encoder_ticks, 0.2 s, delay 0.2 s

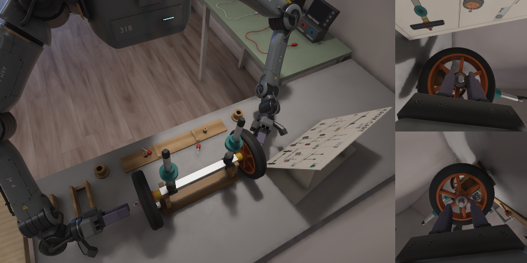R joints 43 50 -87 55 -4 82 -19, 470 -277 118, 5 100 -2, -50 0 -87, 42. L joints 28 60 -86 88 35 30 -27, 475 232 118, 64 -76 -7, 10 0 99, 31. Torso joints 575. Base. Camera 723 -185 885, -46 28 -84, 46 89 4
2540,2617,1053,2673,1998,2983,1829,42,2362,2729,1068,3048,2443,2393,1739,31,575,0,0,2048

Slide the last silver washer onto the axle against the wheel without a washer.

2540,2616,1053,2674,1998,2982,1829,42,2362,2731,1068,3051,2442,2394,1738,42,575,0,0,2048
